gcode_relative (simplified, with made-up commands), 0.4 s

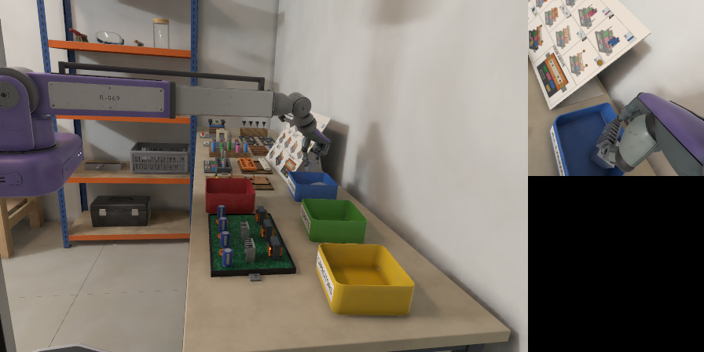R 889 139 125, 0 0 -100, 92 38 0, 17, tips 16 21 122, 16 73 123, 7 33 70, -8 29 65, -17 31 57. Base. Camera 372 -958 417, 28 92 -28, 96 -28 6

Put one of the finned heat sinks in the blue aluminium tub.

G91 G1 X5.1 Y4.1 Z-68.7 A0.1 B0.4 C-1.7 S1.5
